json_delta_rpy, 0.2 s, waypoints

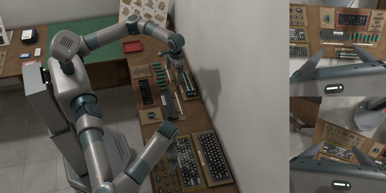R 355 -531 1050, 0 0 -100, 0 100 0, 128. L 614 -83 1065, 0 0 -100, 1 100 0, 128. Base. Camera 120 -959 2191, 20 57 -80, 93 -37 -4

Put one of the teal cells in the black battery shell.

{"right": {"position": {"x": 0.5, "y": 0.2, "z": -0.6}, "rotation": {"roll": -0.1, "pitch": 0.0, "yaw": 0.0}}, "left": {"position": {"x": 2.5, "y": 36.0, "z": -34.0}, "rotation": {"roll": -0.1, "pitch": 0.0, "yaw": 0.3}}, "base": {"forward": -0.6, "left": 0.3, "turn_left": 0.0}}
